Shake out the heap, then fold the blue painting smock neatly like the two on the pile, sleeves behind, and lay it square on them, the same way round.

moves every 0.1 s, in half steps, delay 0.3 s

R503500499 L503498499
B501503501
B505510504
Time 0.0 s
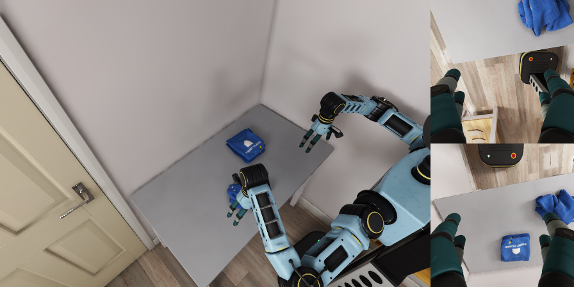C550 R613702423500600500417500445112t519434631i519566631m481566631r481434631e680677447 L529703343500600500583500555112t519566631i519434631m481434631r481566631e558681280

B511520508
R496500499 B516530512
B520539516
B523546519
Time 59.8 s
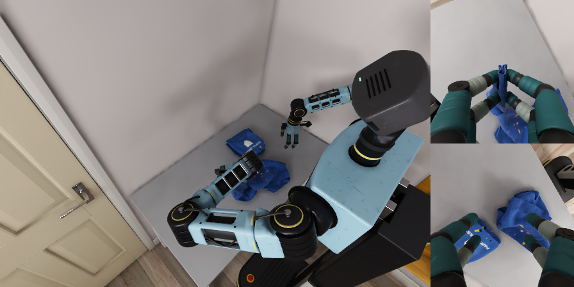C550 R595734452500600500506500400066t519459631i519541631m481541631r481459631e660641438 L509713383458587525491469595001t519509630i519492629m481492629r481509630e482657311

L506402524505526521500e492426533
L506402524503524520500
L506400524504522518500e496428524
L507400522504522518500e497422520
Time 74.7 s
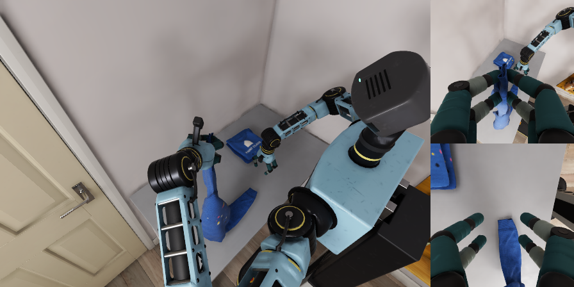C550 R560746419500600500567500426050t519467631i519533631m481532631r481468631e627659440 L497622351526557578595500469000t520509630i519493628m481494628r481510631e504619240

hold
hold
hold
hold
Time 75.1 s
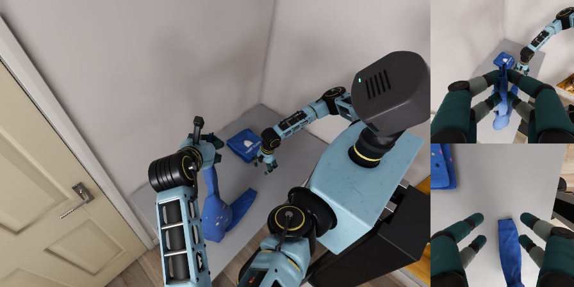C550 R560746419500600500567500426050t519467631i519533631m481532631r481468631e627659440 L497622352526557578595500469000t520509630i519493628m481494628r481510631e503619241

hold
hold
hold
hold
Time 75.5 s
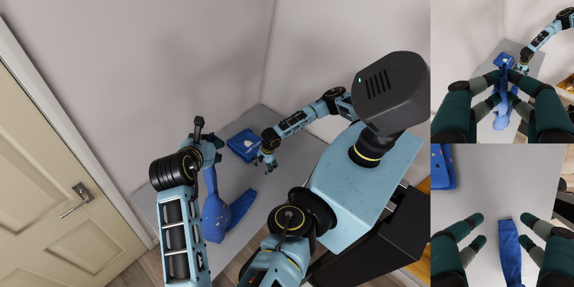C550 R561746419500600500567500426050t519467631i519533631m481532631r481468631e627659440 L497622352526557578595500469000t520509630i519493628m481494628r481510631e503619241

hold
R501504498t500501500i500498500m500499500r500501500
R498510495500498500500t500504500i500493499m500493499r500507500e487500500
R493520489500496500500t500501500i500499500m500499500r500500501
R489530483500494500500t500504499i500494499m500494499r500506499
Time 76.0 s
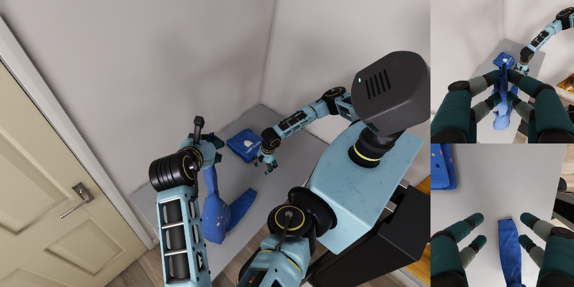C550 R561746419500600500567500426050t519467631i519533631m481532631r481468631e627659440 L497622352526557578595500469000t520509630i519493628m481494628r481510631e503619241

R483542475500492500500t500499500i500502500m500502500r500498500
R481552470500490500500t500499500
R480558467500488500500m500503501
R480560467502488501500
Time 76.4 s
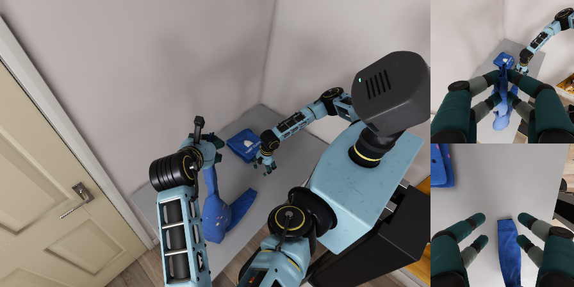C550 R559749418500600500568500427044t519469631i519529631m481529631r481471631e624660439 L497622352526557578595500469000t520509630i519493628m481494628r481510631e503619241

R479560469502488501500
R478558467501486503500
R478558467499488502500
R478558467499488502500
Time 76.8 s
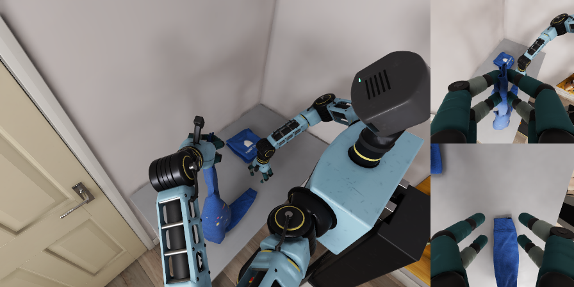C550 R556759413501600500573499431046t519469631i519531631m481531631r481469631e617665436 L497622352526557578595500469000t520509630i519493628m481494628r481510631e503619241

R478560467499488502500
R479558469501488503500
R480552472502488501500
R485544478502490501500
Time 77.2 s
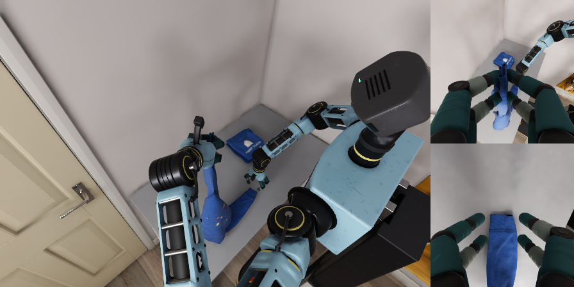C550 R551769408501600500577499437046t519469631i519531631m481531631r481469631e611671430 L497622352526557578595500469000t520509630i519493628m481494628r481510631e503619241

R490532481
R494522487501496503500
hold
hold
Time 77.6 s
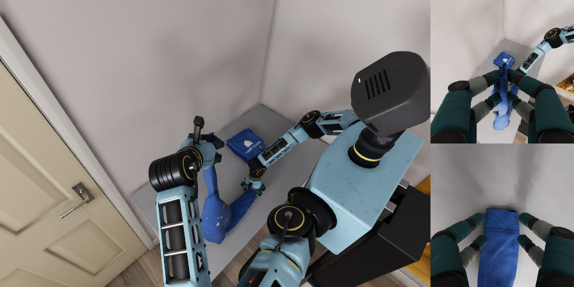C550 R548779403501600500582499442046t519469631i519531631m481531631r481469631e604676422 L497622352526557578595500469000t520509630i519493628m481494628r481510631e503619241

hold
hold
hold
hold
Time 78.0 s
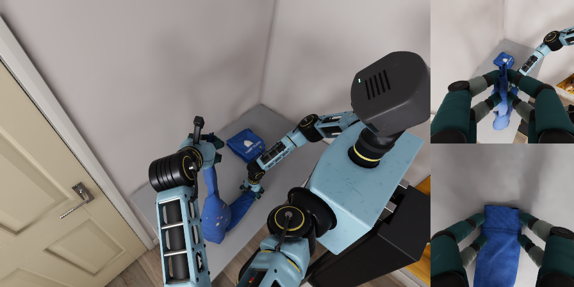C550 R546782401500600501583500444046t519469631i519531631m481531631r481469631e603678420 L497622352526557578595500469000t520509630i519493628m481494628r481510631e503619241

R502500501
R502502501
R502506501
R503506499
R503506499
R503506499
R502506501
R503506499
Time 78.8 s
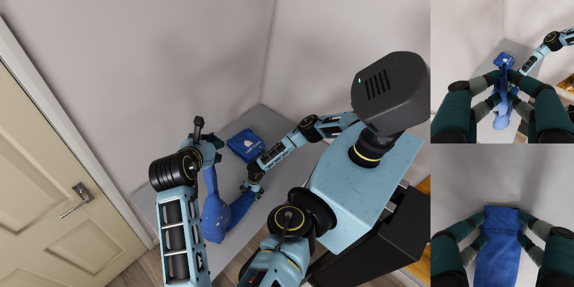C550 R546782401500600501583500444046t519469631i519531631m481531631r481469631e603678419 L497622352526557578595500469000t520509630i519493628m481494628r481510631e503619241

R503500499
Rr500499501
hold
hold
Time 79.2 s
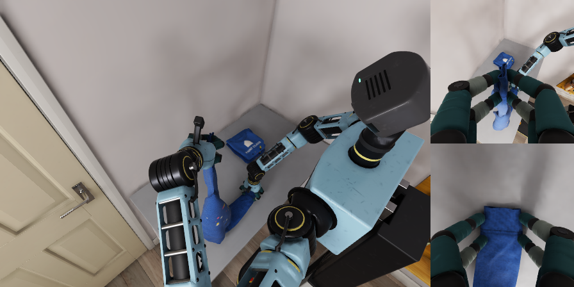C550 R546783401500600501583500444046t519469631i519531631m481531631r481469631e602679418 L497622351526557578595500469000t520509630i519493628m481494628r481510631e503619241

hold
hold
Ri500499500m500499500r500501500
Rt500507499i500489498m500488498r500512498
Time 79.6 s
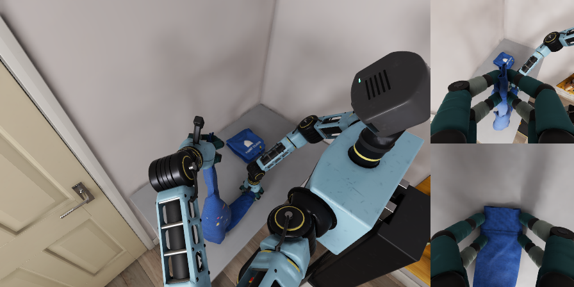C550 R546783401500600501583501444046t519469631i519531631m481531631r481469631e602679419 L497622352526557578595500469000t520509630i519493628m481494628r481510631e503619241

Rt500514497i500478495m500478494r500522494
Rt500518496i500473492m500472491r500528491
R504502501i500482495m500482494r500518494
R504502501t500506499i500494499m500494499r500506499
Rt500501502i500503503m500500502r500500502
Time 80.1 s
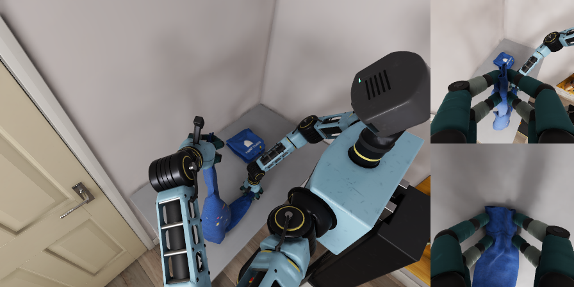C550 R546783401500600501583500444024t519478629i519518628m481517628r481483628e602679419 L497622352526557578595500469000t520509630i519493628m481494628r481510631e503619241

R503504499t500498503i500506504m500502503r500498503
Rm500502502r500498502
R503504499i500504502m500502502r500498502
Ri500503502
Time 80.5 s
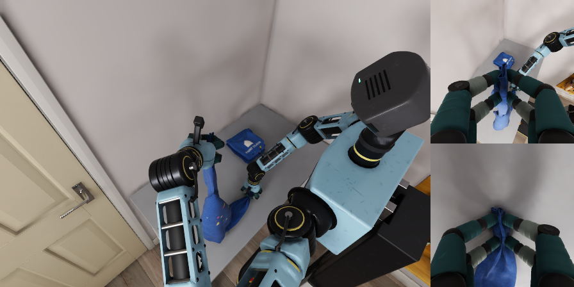C550 R546783401500600501583500444006t519486628i519508627m481511628r481490627e602679418 L497622352526557578595500469000t520509630i519493628m481494628r481510631e503619241

Rm500503501r500497502
Rt500498501i500502501m500503502r500496502
R502504501t500496501i500505501m500506502r500494502
R502502501t500492501i500510501m500510502r500489502
Rt500490501i500512501m500513502r500486502
Rt500491501i500511501m500511501r500486502
Rt500493501i500509501m500510501r500488502
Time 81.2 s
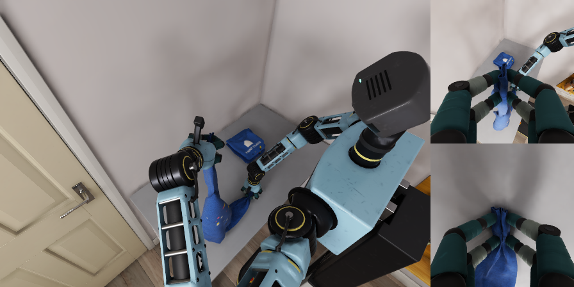C550 R546783401500600501583501444013t519485630i519513630m481512629r481489629e602679418 L497622351526557578595500469000t520509630i519493628m481494628r481510631e503619241

Rm500508501r500489502
Ri500505501m500506501
Rt500499500i500501500m500501500r500497501
R504502501t500509498i500488497m500488497r500511498
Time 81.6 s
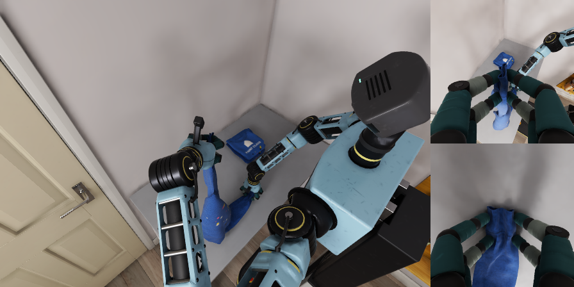C550 R546783401500600501583501444033t519475631i519524631m481523631r481478630e602679418 L497622351526557578595500469000t520509630i519493628m481494628r481510631e503619241

Rt500517495i500476492m500475492r500523493
Rt500523492i500467486m500467486r500532486
R504502499t500519492i500473487m500473487r500527487
Rt500510497i500486495m500484493r500517493
